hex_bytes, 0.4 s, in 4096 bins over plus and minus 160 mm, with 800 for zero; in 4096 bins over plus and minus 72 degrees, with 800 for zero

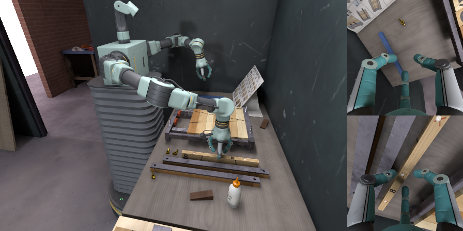R 199 600 726, 0 100 0, 23 0 97, 44, tips 0 -30 147, 26 15 146, -26 15 146. L 218 441 1400, 25 97 3, -20 8 -98, 44, tips 0 30 147, 26 -15 146, -26 -15 146. Base. Camera 663, -1 48 88, 100 3 0

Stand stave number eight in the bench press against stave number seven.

7F28018E67F880A801B01800800800800800800800800800804801803800800800B1C800800800800800800800800800800800800
